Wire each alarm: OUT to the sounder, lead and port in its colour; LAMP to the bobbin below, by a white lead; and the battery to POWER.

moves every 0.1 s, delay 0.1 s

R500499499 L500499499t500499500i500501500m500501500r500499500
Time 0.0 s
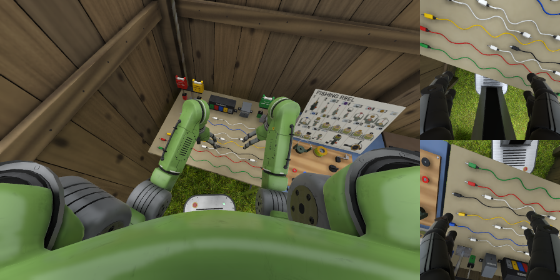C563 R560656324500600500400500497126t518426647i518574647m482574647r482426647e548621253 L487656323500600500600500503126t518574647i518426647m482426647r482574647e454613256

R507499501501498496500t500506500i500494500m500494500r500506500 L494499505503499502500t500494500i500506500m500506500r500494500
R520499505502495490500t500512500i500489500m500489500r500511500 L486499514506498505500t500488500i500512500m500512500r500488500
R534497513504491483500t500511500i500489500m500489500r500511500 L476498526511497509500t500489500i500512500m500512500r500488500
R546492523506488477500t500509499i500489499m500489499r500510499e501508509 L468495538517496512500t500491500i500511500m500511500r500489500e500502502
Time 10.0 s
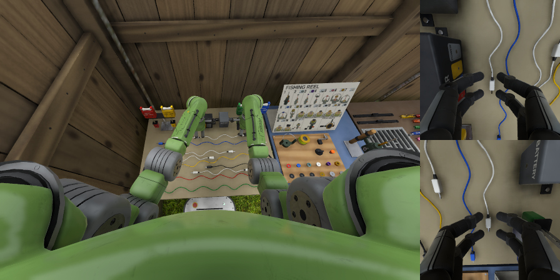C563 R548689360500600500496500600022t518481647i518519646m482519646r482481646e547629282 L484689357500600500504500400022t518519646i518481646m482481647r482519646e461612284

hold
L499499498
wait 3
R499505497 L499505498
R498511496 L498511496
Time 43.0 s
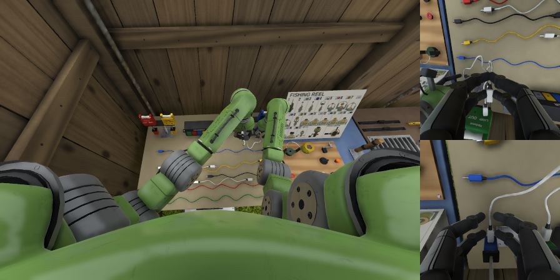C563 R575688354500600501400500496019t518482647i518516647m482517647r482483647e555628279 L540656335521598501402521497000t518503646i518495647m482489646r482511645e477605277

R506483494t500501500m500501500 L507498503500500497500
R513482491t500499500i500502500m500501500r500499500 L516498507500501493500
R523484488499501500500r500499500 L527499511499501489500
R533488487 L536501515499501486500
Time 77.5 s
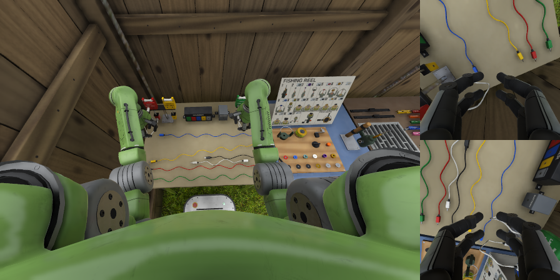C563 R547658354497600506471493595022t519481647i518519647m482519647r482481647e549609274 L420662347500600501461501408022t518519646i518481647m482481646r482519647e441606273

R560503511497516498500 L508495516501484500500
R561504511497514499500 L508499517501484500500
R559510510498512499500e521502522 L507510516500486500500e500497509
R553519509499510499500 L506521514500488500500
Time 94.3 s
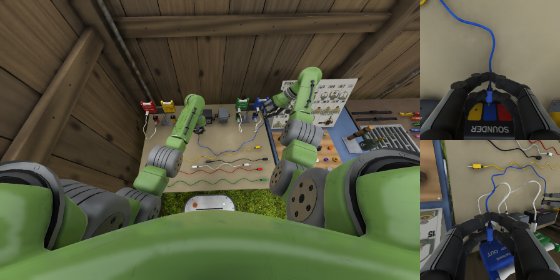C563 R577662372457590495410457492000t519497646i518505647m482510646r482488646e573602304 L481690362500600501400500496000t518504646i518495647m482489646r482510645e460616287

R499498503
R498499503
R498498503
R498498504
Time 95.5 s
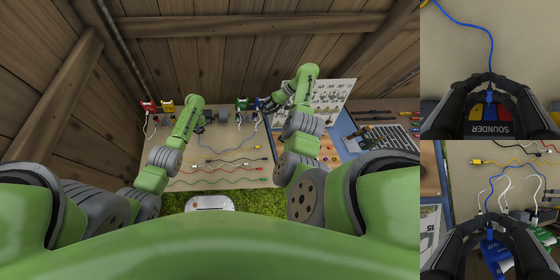C563 R577662378457590493410457493000t519497646i518505647m482510646r482488646e573598312 L481690363500600502400500496000t518504646i518495647m482489646r482510645e460616289

hold
R497496508
R498497504
R498497500
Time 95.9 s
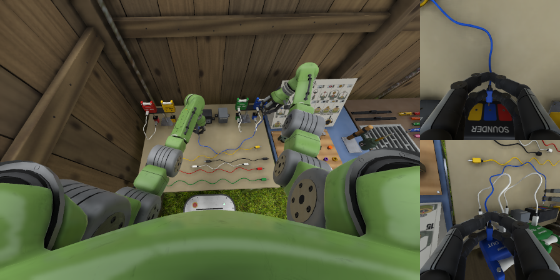C563 R577662378457590494410457493000t519497646i518505647m482510646r482488646e573598311 L481690363500600501400500496000t518504646i518495647m482489646r482510645e460616288

R498497500
hold
hold
R499499499500500500500
hold
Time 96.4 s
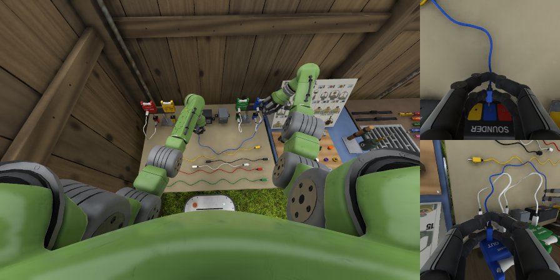C563 R577662377457590494410457493000t519497646i518505647m482510646r482488646e573599309 L481690362500600501400500496000t518504646i518495647m482489646r482510645e460616288

hold
hold
hold
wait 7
R498498499
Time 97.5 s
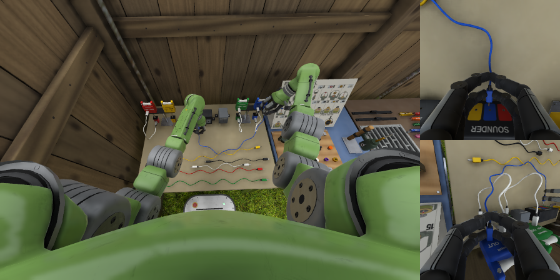C563 R577662377457590494410457493000t519497646i518505647m482510646r482488646e574599309 L481690362500600501400500496000t518504646i518495647m482489646r482510645e460616287

R498497500501500501500t499532475i500454458m500455463r500546464
Rt499513490i500476483m500475485r500526485
R498497500t499492499i500504498m500500499r500501499
Rt500487501i500513500m500507501r500495501
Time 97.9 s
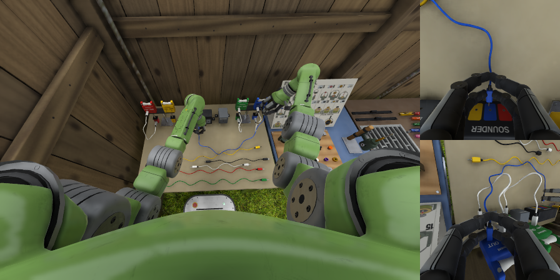C563 R577662377457590495410456493000t518494645i518505646m482511646r482487646e573599309 L481690362500600501400500496000t518504646i518495647m482489646r482510645e460616287

R498497500t500488502i500515501m500508501r500495501
R500494499t500493502i500511502m500508501r500496501 L497502500
R503490497t500498500i500504500m500503500r500497500 L496505501
R505486493500500498500r500500499 L496506505
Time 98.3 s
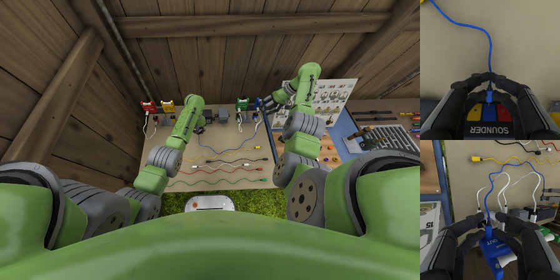C563 R578659377457590495410456492019t518483647i518518647m482518647r482482647e574598309 L481691363500600501400500496000t518504646i518495647m482489646r482510645e460616288

R504483489500501497500t500498500i500501500m500501500r500499500 L497505508
R499483482501502493500m500501500 L499503506
R495486475502503490500r500499500 L499501501
R492489474502503490500
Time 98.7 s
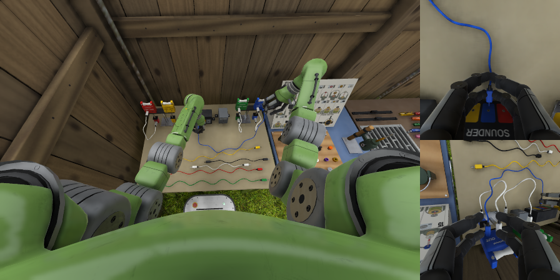C563 R578653370466594498406465495021t518481647i518518647m482519647r482481647e569600300 L480693365500600501400500496000t518504646i518495647m482489646r482510645e460616290

R492492478501502492500
R495496487500501495500
hold
hold
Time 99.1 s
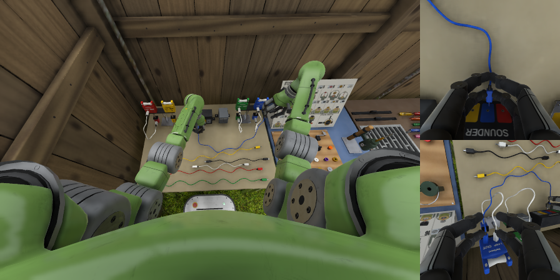C563 R577651365473596500404473496022t518481647i518518647m482519647r482481646e566603294 L480693366500600501400500496000t518504646i518495647m482489646r482510645e461616291

hold
hold
hold
hold
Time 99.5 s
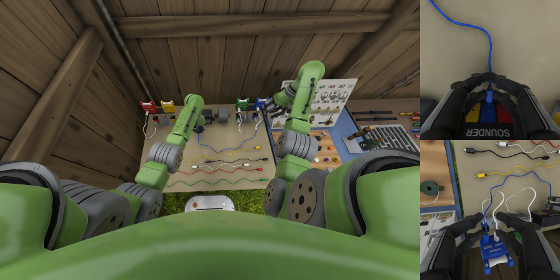C563 R577652365473596499404473496022t518481647i518518647m482519647r482481646e566602294 L480693365500600501400500496000t518504646i518495647m482489646r482510645e461616290

L500499500500499500500
L501499503
L501500504499500500500
L500500504
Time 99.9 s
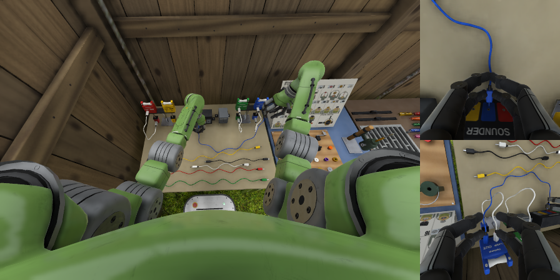C563 R577652365473596499404473496022t518481647i518518647m482519647r482481646e566602294 L481693367500600501400500496000t518504646i518495647m482489646r482510645e461615293

L499499504
L499499503
L499499503
L499499503
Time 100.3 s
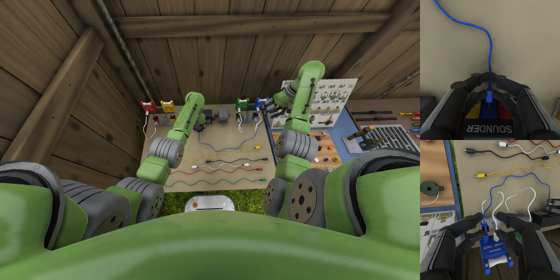C563 R577652365473596499404473496022t518481647i518518647m482519647r482481646e566602294 L481693369500600500400500496000t518504646i518495647m482489646r482510645e462614295

L499499503
L499499504
L499498505
L499498506
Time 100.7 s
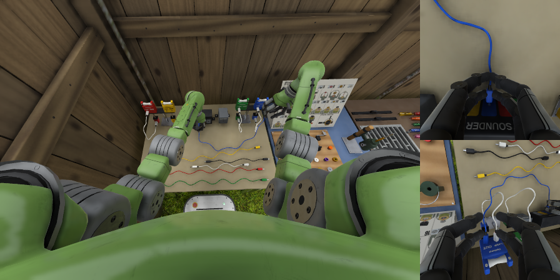C563 R577652365473596499404473496022t518481647i518518647m482519647r482481646e566602294 L480693371500600500400500496000t518504646i518495647m482489646r482510645e462613297

L500498505
L500497506
L500496508
L499496509
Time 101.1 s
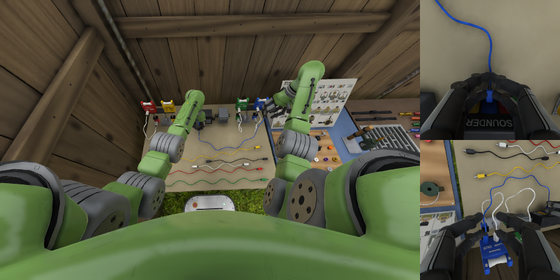C563 R577651365473596500404473496022t518481647i518518647m482519647r482481646e566602295 L481693372500600500400500496000t518504646i518495647m482489646r482510645e462611300

L499496509
L500495509
L500496509
hold
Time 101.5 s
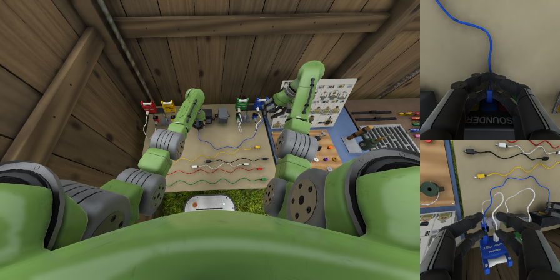C563 R577651366473596500404473496022t518481647i518518647m482519647r482481646e566602295 L480693374500600499400499496000t518504646i518495647m482489646r482510645e462610302

L500497507
L500498505
L500498503
L500498503
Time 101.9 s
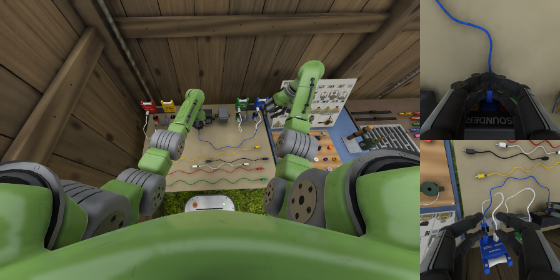C563 R577652366473596499404473496022t518481647i518518647m482519647r482481646e566602295 L480693373500600500400500496000t518504646i518495647m482489646r482510645e462611301

hold
L500498503
hold
Lm500551455
L499499502t500469477i500544461m500544466r500456466
L499499500t500489492i500520486m500523488r500478488
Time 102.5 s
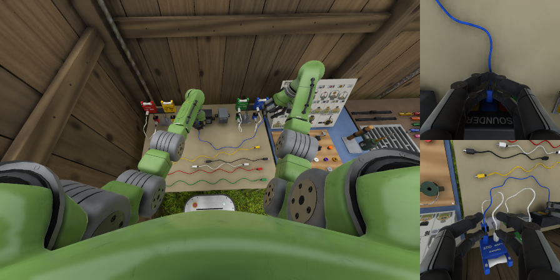C563 R577652365473596499404473496022t518481647i518518647m482519647r482481646e566602295 L480693373500600500400500496000t518504646i518495647m482489646r482510645e462611300

L500499499t500509499i500494498m500499499r500502499
Lt500514501i500488500m500494501r500507501
Lt500514502i500485501m500493501r500507501
L499499499t500508502i500490502m500494501r500506501
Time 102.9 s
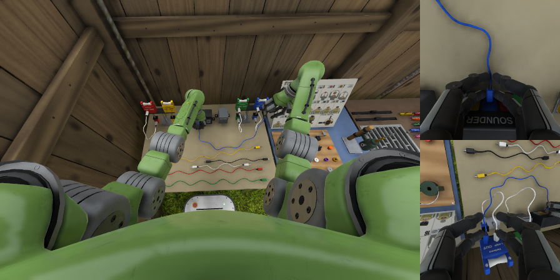C563 R577652365473596499404473496022t518481647i518518647m482519647r482481646e566602294 L481693372500600500400500496014t518516646i518486646m482484646r482516646e462612299

L499495497t500502500m500498500r500502500
L499489496t500499500i500500501
L497483493i500501500r500499500
L492479489t500501500i500499500m500499500r500501500
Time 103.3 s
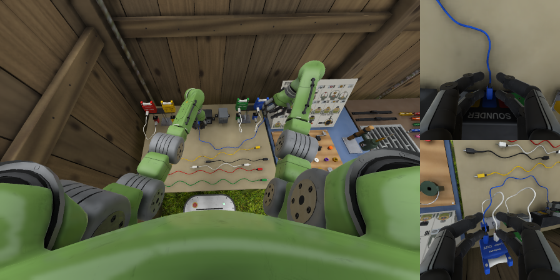C563 R577652365473596499404473496022t518481647i518518647m482519647r482481646e566602294 L480689371500600501400500496019t518518646i518482647m482482647r482518646e462611296

L485477483
L478478478
L477481478
L480486482500501500500
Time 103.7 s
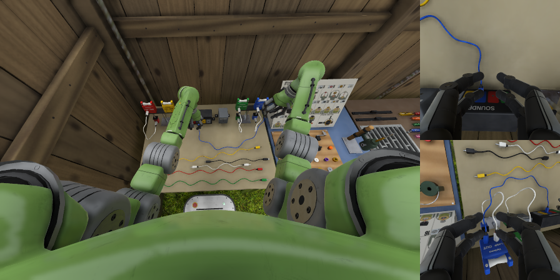C563 R577652365473596499404473496022t518481647i518518647m482519647r482481646e566602294 L473680363500600501400500496022t518519646i518481647m482481647r482519646e457613287

L488492489
L495497495
hold
hold
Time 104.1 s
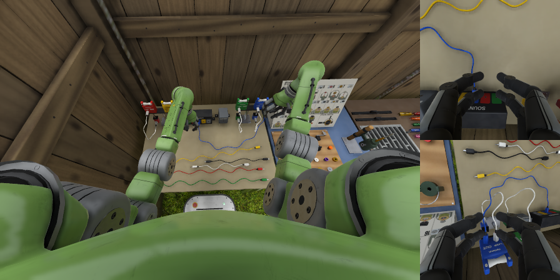C563 R577652365473596499404473496022t518481647i518518647m482519647r482481646e566602294 L470678361500600501400500497022t518519646i518481647m482481647r482519646e456613284

hold
B493500500
B478501501
B463502501
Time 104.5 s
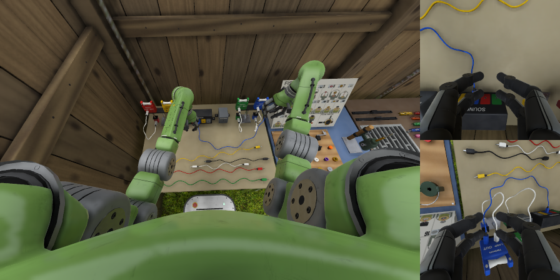C564 R577652363473596499404473496022t518481647i518518647m482519647r482481646e566602291 L470678359500600500400500497022t518519646i518481647m482481647r482519646e456613280

B455503501
B457502501
B468502501
B485501500
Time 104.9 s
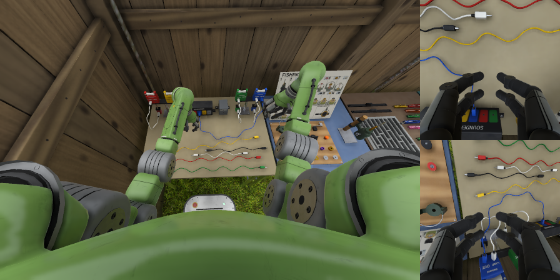C562 R577650366473596501404473496022t518481647i518518647m482519647r482481646e566603298 L470676362500600502400500497022t518519646i518481647m482481647r482519646e456613288

hold
hold
hold
hold
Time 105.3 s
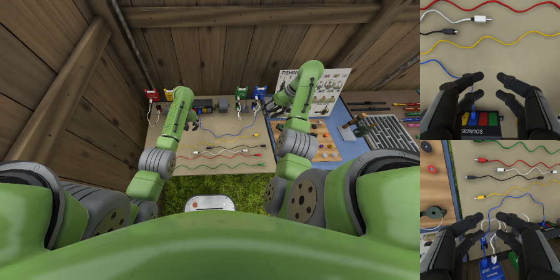C563 R577653364473596499404473496022t518481647i518518647m482519647r482481646e566602292 L470679360500600500400500497022t518519646i518481647m482481647r482519646e456613281

hold
hold
hold
hold
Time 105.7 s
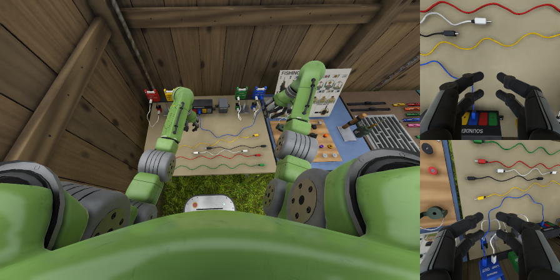C563 R577651365473596500404473496022t518481647i518518647m482519647r482481646e566602295 L470677361500600502400500497022t518519646i518481647m482481647r482519646e456613285

hold
R499504498500505499500 L503502499500495500500
R499507491500510498500 L508500492500490500500
R498510485500516497500 L512499486500484500500
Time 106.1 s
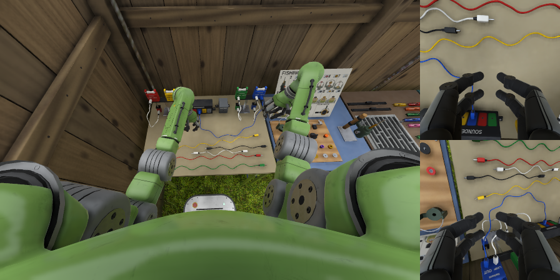C563 R577654363474597501403474503022t518481647i518518647m482519647r482481646e565604290 L471678359500600501401500490022t518519646i518481647m482481647r482519646e456613281

R497512482500521497500 L515499484501479499500
R497515483499524496500 L517501485500476499500
R497516485499525496500 L518501487500475499500
R497516486498526496500 L519501488500474500500
